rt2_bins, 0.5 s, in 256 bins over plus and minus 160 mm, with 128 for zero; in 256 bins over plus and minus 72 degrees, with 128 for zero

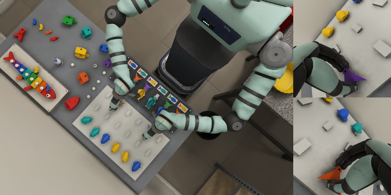R 630 -125 826, -1 1 -100, 100 2 -1, 30, tips 13 17 105, 20 60 105, 5 60 105. L 627 91 826, 0 1 -100, -100 -2 0, 30, tips 13 -18 105, 20 -60 106, 5 -60 105. Base. Camera 569 23 1838, -7 -6 -100, -67 74 0

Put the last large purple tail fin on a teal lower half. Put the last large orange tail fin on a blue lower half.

0 128 128 128 128 128 128 186 128 126 128 128 122 128 128 122 128 128 128 128 128 128 128 187 128 130 127 128 131 128 128 134 128 128 128 128
